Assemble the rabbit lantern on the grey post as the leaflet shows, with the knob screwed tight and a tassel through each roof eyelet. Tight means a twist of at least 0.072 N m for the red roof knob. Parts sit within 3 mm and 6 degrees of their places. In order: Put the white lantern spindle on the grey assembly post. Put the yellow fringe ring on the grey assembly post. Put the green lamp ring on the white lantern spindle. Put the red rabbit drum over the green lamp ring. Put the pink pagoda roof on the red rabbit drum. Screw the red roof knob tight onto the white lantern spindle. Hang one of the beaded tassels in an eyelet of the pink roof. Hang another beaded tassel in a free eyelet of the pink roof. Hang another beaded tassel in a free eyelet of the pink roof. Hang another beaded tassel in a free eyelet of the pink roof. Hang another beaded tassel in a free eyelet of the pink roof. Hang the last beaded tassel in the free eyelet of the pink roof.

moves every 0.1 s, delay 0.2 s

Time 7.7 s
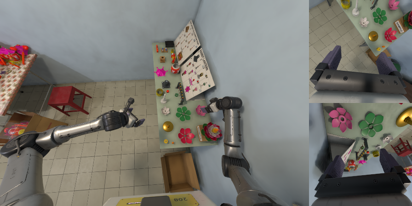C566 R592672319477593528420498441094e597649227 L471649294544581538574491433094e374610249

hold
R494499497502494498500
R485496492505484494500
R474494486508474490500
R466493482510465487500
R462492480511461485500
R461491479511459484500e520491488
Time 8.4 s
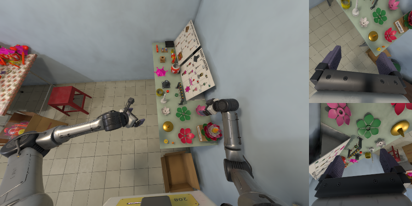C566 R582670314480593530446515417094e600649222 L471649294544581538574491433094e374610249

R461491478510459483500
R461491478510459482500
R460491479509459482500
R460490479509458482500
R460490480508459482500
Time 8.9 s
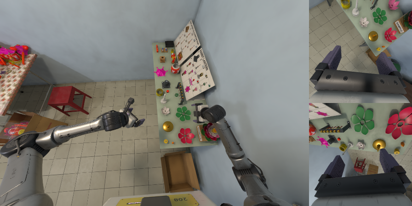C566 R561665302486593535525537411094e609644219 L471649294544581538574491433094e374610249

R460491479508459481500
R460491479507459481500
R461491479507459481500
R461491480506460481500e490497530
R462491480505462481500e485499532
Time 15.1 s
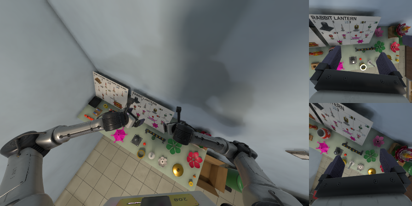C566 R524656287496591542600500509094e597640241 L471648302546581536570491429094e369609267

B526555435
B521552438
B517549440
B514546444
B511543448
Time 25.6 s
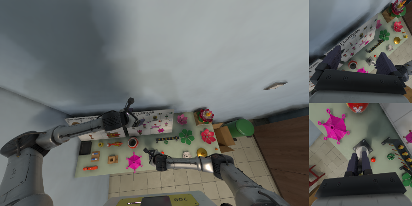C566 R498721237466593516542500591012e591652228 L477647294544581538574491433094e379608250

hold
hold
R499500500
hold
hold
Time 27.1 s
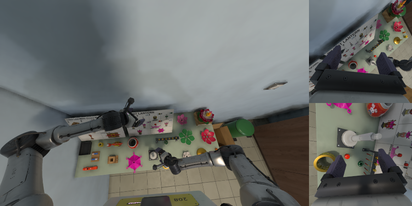C566 R514724239449580532451443565086e604642240 L477647294544581538574491433094e379608250

R514513486535464490500e498502497
R510516480536466488500e491508493
R506518475537468487500e485512489
R505519472538469487500e486515478
R505518473538471486500e487515473
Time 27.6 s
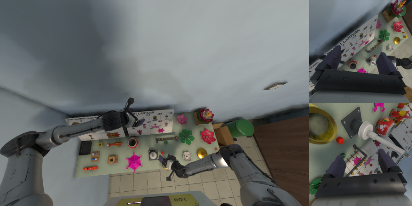C566 R522732231439566544421442479086e602644238 L476647294544581538574491433094e379608250

R508517475537473485500e486513474
R507514482533478487500e490510475
R507509488526484489500e494507479
R506505493516491493500
R503502498507496497500
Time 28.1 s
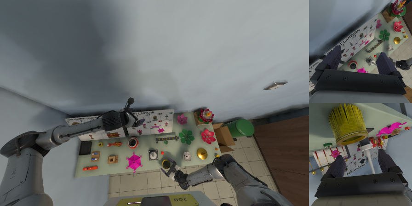C566 R525740219432551552436493423086e596651225 L476647294544581538574491433094e379608250

hold
hold
hold
R500513501
R500526501
R499530500
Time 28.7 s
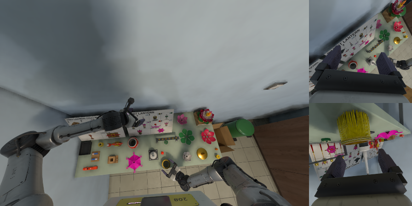C566 R526741219431550553439500421086e594652223 L477647294544581538574491433094e379608250

R501525500
R501515501
hold
hold
R501500500499500499476
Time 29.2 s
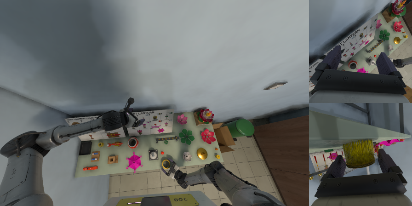C566 R526753219431550553439500421086e584655218 L477647294544581538574491433094e379608250

hold
R500501501500500500500
hold
hold
hold
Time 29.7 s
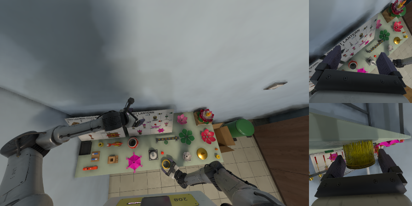C566 R526753219431550552439499421083e584655218 L477647294544581538574491433094e379608250

hold
hold
hold
R500500500500500500493
R500500500500500500504
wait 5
R500486500
R500471500
R502459501
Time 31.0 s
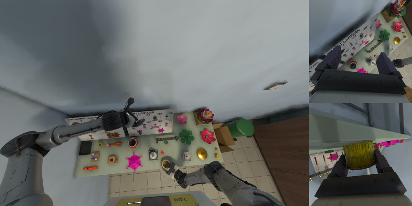C566 R526752219431550552439499421068e586655219 L476647294544581538574491433094e379608250

R501450500e541482519
R500445500e539480517
R500444502e536479513
R498444502e532480510
R495444503e526482508
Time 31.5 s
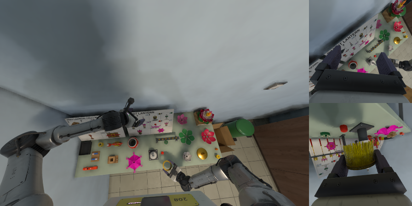C566 R526728219432551552439499421068e607645228 L477647294544581538574491433094e379608250

R486448509e517486509
R477454515e506492511
R467463521e493500515
R461471524e483506517
R456479527500501500500e475509519
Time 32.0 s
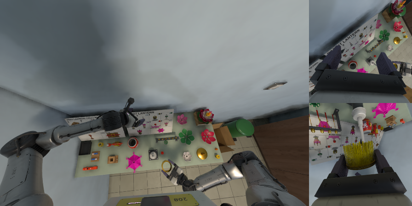C566 R519701224431551552439499421068e614639234 L476647294544581538574491433094e379608250

R458487527e471510518
R469508520e473510510
R483529511e478510501
R493542503e481511494
R498546500e483511492
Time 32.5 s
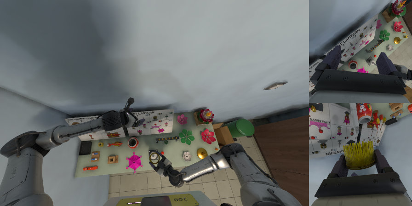C566 R500697237432551553438499421068e601644240 L476647294544581538574492433094e379608250

R500546499500500500500e482511491
R501546499
R501546500
R501544499
R500536499
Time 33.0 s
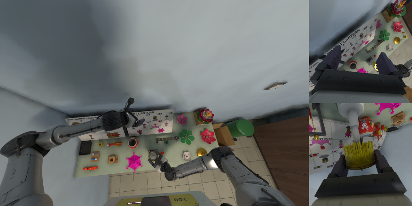C566 R499722237432550553438499421068e590650235 L477647294544581538574491433094e379608250

R500527499
R501515500
R501505500
hold
hold
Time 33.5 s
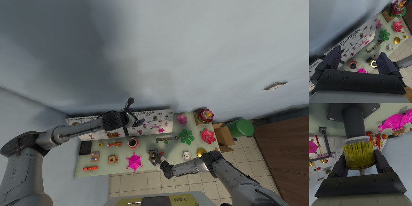C566 R499736237432550553438499421068e583653231 L477647294544581538574491433094e379608250

R500500500
R500502500
R500505500
R500506500501500500500
R501506500
R501505499
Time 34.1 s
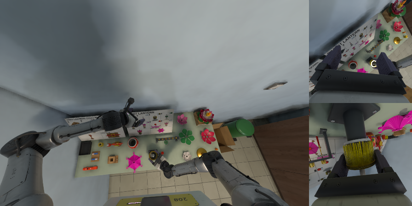C566 R499737237432550553438500421068e581654231 L476647294544581538574491433094e379608250

R500506500
R499506500
R500506500500499500500
R501505499
R501506500
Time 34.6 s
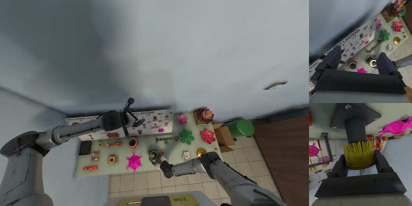C566 R499741237432550553439500421068e579654229 L476647294544581538574491433094e379608250

R499506500
R499506500
R500505500
R501506500
R501506500
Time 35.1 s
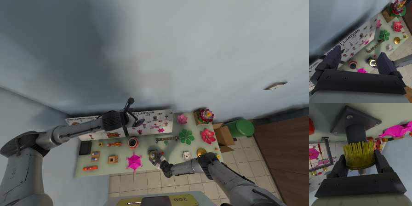C566 R499744237431550553439500421068e576655228 L476647294544581538574491433094e379608250

R500506500
R500505500
R500505500
R500504500
R500502500
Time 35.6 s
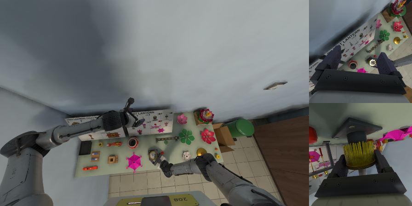C566 R499747237431550553439500421068e573656227 L477647294544581538574491433094e379608250

hold
hold
R500501500500500500514
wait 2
R500500500
hold
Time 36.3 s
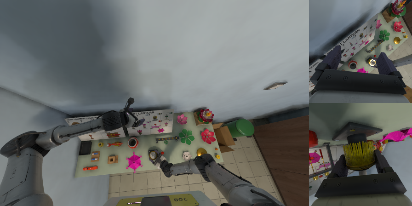C566 R499748237431550553439500421075e573656227 L477647294544581538574491433094e379608250

hold
R503498498
R510493492
R521487488500501500462e526495503
R534484492500503499500e537492505
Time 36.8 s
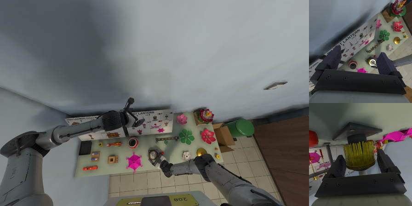C566 R500747236431550553439500421082e575655227 L476647294544581538574491433094e379608250

R541483504500506499500e541489507
R540484522499509499500
R536490534499511500500
R531509537499511500500
R528526533499510499500
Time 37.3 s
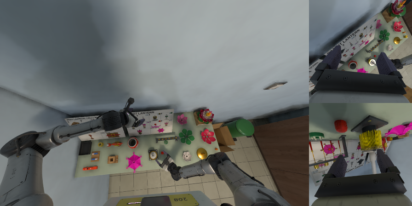C566 R518738239438552559431500428071e594650231 L477647294544581538574491433094e379608250

R523535528500508499500
R521534524500507500500
R517525519500506500500
R513515515500505499500
R507507508
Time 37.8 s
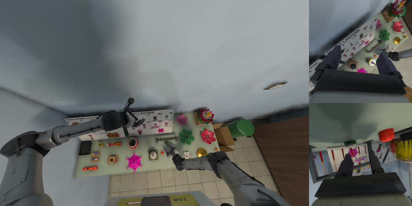C566 R531753254448552568421500439044e585653229 L476647294544581538574491433094e379608250

hold
hold
hold
R497502505499501500500
R494504510
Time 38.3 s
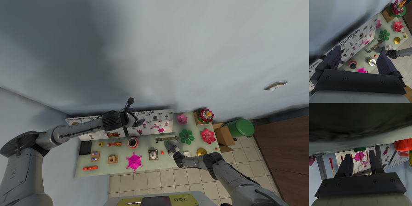C566 R534755257451553569419500442044e583654229 L477647294544581538574491433094e379608250

R491504513
R492503511
R493503509
R495502509
R496501506
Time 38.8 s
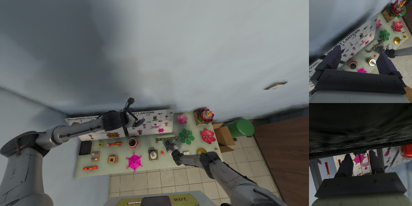C566 R531757262451553569418500442044e577654230 L476647294544581538574491433094e379608250

hold
hold
R499500500500500500485
hold
R500501500
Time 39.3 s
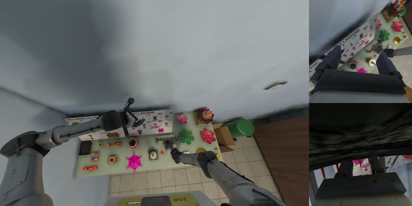C566 R529757264451553569418500442044e576655231 L477647294544581538574491433094e379608250

hold
hold
hold
R500500500500500499492
hold
hold
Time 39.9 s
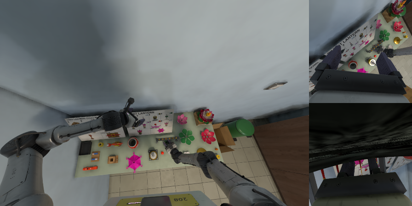C566 R529757264451553569418500442035e575655230 L477647294544581538574491433094e379608250

R506499492
R512497484
R514493481
R510485485
R500472489500498501500e536487511
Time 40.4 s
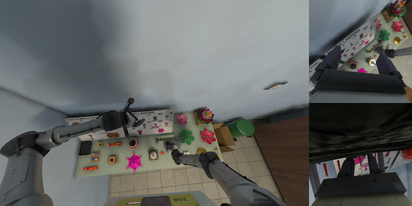C566 R532756260452554569418501443035e582654229 L477647294544581538574491433094e379608250

R491460492500496501500
R483454492500494500500
R478453489500493500500
R477452488500493500500
R477452489500493500500e520486513
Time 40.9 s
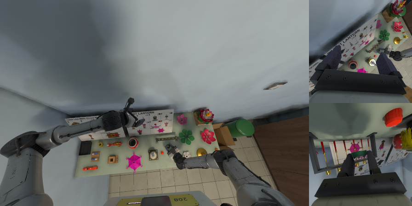C566 R529738254448554566422500438035e601646235 L477647294544581538574491433094e379608249

R477452489500492501500e514487514
R474454487500491501500e510489512
R470458483500490500500e503494511
R465463481500488501500e495498512
R462469480501487501500e487501512
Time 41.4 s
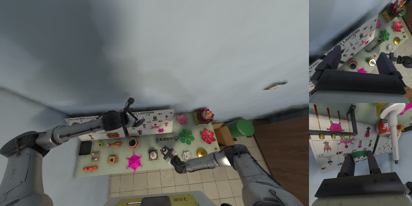C566 R517713247439555557431500427035e608640241 L477647294544581538574491433094e379608250

R463477480501487501500e482504512
R472491484500490501500
R483501490
R493504496500498500500
hold
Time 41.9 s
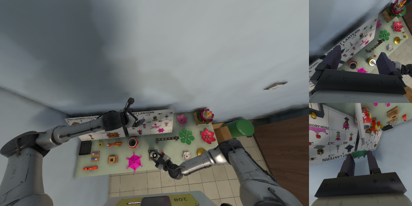C566 R499702238428553544447500415035e600642245 L476647294544581538574491433094e379608250

hold
R500500500
R500501499
R500505498
R500510498
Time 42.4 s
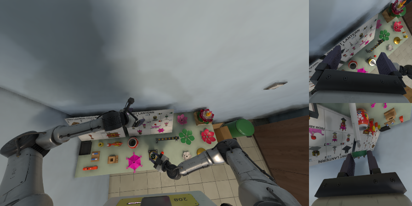C566 R498703237428553544448500414035e600642245 L477647294544581538574491433094e379608250

R500513499
R500515500
R500516499
R500517499
R500523500
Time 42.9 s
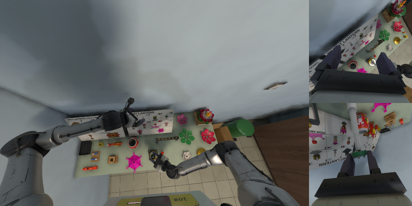C566 R498709237428553544448500414035e598644243 L477647294544581538574491433094e379608250

R500529500
R500532500e485508493
R500532500e483508494
R500526500500499500500
R501519499
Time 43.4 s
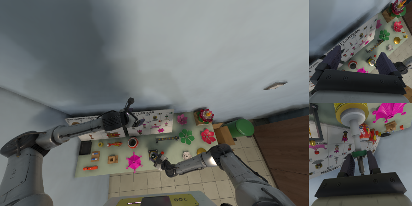C566 R498724237427553544448500414035e591648239 L477647294544581538574491433094e379608250

R501511500500500500500
R500504500500500500515
R500501500500500500513
hold
hold
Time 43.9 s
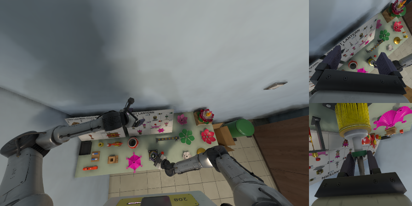C566 R498730237427553543449500414035e588650237 L477647294544581538574491433094e379608250

hold
hold
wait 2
R509494495
R518490491500500498490
R523496493497499490500
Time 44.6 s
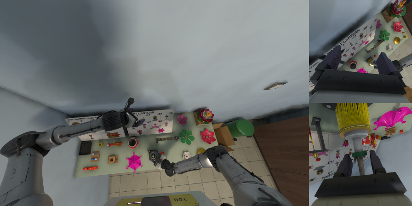C566 R498730236427553543449500414048e590649237 L476647294544581538574491433094e379608250

R520504499494497481500e511490516
R516511505491495475500e498489529
R516515506489494472500e486489537
R516517506488493471500e478488539
R516517507488492471500e477490532
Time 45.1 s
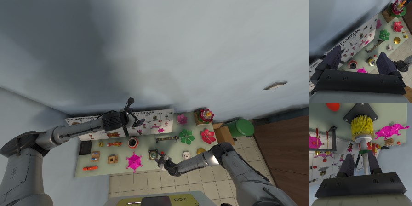C566 R509731235444576534454505411038e593644247 L477647294544581538574491433094e379608250

R515517507487491471500e477493523
R514516505486492472500e475496517
R513516505487493476500e475498512
R511517504489494481500e474500509
R508519504494496489500
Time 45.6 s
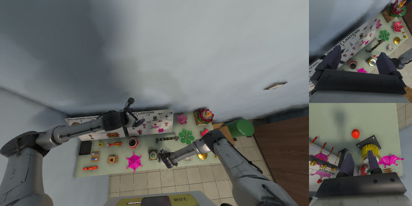C566 R517740238486599508470503405038e580641258 L477647294544581538574491433094e379608250

R504519503
R503512500
R501504500
hold
R499500501
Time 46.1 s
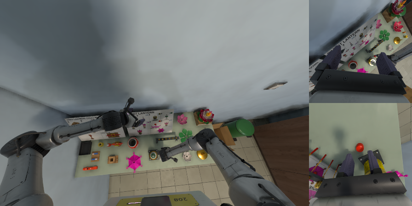C566 R521748239500600500475500403038e575643258 L477647294544581538574491433094e379608250

hold
hold
R500513501
R501526501500500499500
R501529499
R501524499
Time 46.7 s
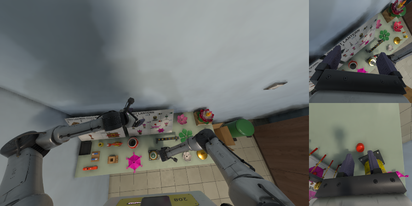C566 R521751240500600500475500403038e571645256 L477647294544581538574491433094e379608250

R501514500
R500505500
hold
hold
R500500500500500500483
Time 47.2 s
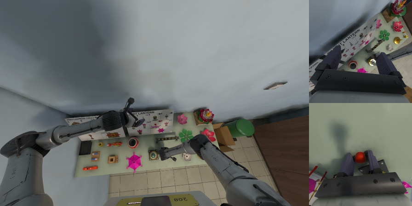C566 R521760240500600500475500403038e567647251 L477647294544581538574491433094e379608250

hold
hold
hold
hold
hold
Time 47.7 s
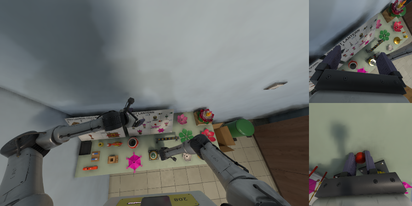C566 R521760240500600500475500403025e567647251 L477647294544581538574491433094e379608250

R500501500500500500494
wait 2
R507491501 L497511496499500501496
R515481503 L494524491499499502500
R524473504 L492536486499498502500
R527468504 L490543484498498503506
R530464503 L488547482498498504500
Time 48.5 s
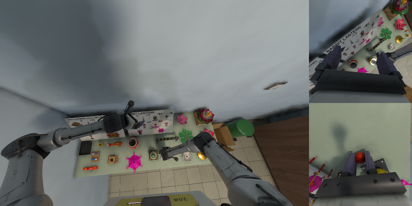C566 R526753241500600500475500403025e576644256 L474656291542582538575492434093e378611246

R532462502499498500500 L488548482498499504500
R533462500499497500500 L488549481497499504500
R533463500500497500500 L488548482497498504500
R533463500 L488548482498498503500
R533463500500498500500 L488548481498498503500
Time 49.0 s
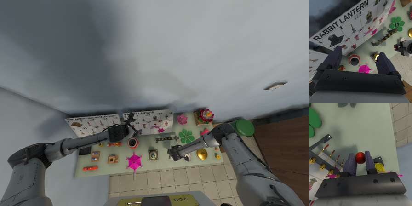C566 R543733241500600500478500402025e598631265 L468682281535587535577495437090e379619237

R533463500500497500500 L487548481498498504500
R533463500500497499500e539469498 L487548482498498504500
R531464500500498500500e542472488 L488548482498498504500
R528468499500498500500e539474485 L488547482498498504500
R523474500500498500500e529477489 L489545482498498504500
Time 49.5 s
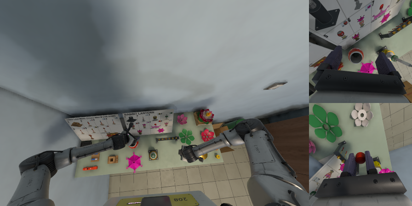C566 R560713241500600500482500402025e619615264 L461708272528590533580497439090e382627229

R516482500e518482493 L489542484498498503500
R508491501500499500500e509490497 L491534487498499503500
R503497500e503497499 L493524490499499502500
L496512495
hold
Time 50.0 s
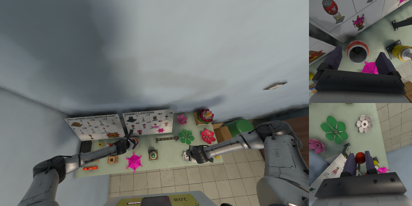C566 R567705241500600500484500401025e628607261 L456728264522593531581500442090e388634224

hold
hold
hold
L500511500
L500521501499500501500
L501524500
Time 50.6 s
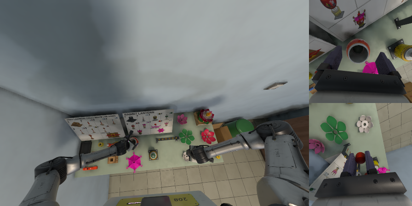C566 R567705241500600500484500401025e628607261 L456729264522593531581500442090e389635224

R500500500 L500519501
L499511500
L499504500
hold
hold
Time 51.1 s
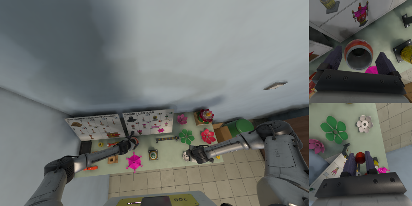C566 R567705241500600500484500401025e628607261 L456739264521593530581500442090e393639224

L500500500500500500473
hold
hold
hold
hold
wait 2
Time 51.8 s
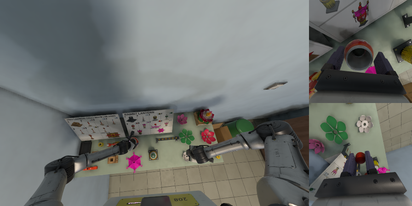C566 R567705241500600500484500401025e628607261 L456739264521593530581500442071e394639224

hold
hold
L500501500500500500492
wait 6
L500489500e494497495
L501476499e487492495
L505464498
